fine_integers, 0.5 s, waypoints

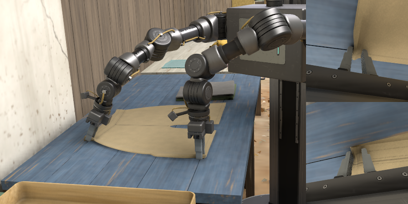R 746 -322 18, 25 -38 -89, -83 -56 0, 23. L 596 105 14, 0 -1 -100, -87 -50 0, 21. Base. Camera 1539 1052 580, -60 -75 -27, -76 64 -7
74626,-32171,1801,25166,-13431,6107,2287,59605,10478,1443,27145,-15690,61,2118,0,0,0

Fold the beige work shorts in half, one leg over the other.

74074,-32609,1613,25215,-13478,6034,668,58951,10194,1137,27208,-15685,29,588,2,0,13
